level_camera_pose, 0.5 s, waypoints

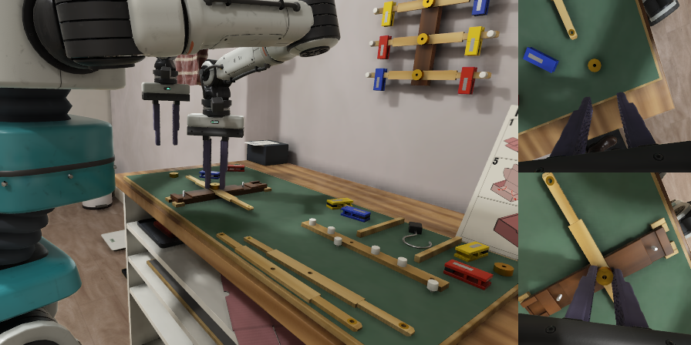R -97 234 845, 0 100 0, -100 0 2, 24. L -267 167 1053, -1 100 0, -92 0 -38, 38. Base. Camera 279, 1 23 97, 100 -4 0
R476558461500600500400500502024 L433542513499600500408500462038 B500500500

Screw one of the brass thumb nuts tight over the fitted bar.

R476559461500600500440500580000
